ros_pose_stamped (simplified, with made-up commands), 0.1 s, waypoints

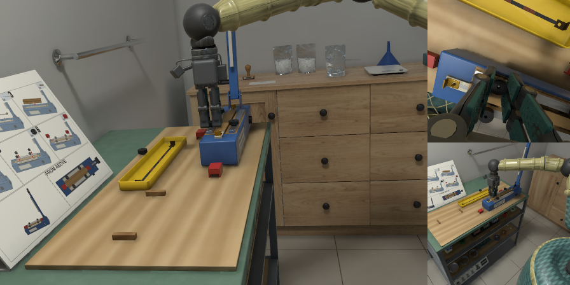R 805 -91 102, 0 0 -100, 34 -94 0, 21. Base. Camera 331 887 353, 42 -87 -28, -91 -41 -10
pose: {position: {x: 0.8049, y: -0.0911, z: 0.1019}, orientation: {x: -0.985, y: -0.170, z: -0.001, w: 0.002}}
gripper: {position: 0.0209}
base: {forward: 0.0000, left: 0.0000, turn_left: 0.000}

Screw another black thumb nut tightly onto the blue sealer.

pose: {position: {x: 0.8051, y: -0.0912, z: 0.1015}, orientation: {x: -0.964, y: 0.265, z: -0.001, w: 0.001}}
gripper: {position: 0.0128}
base: {forward: 0.0000, left: 0.0001, turn_left: 0.000}
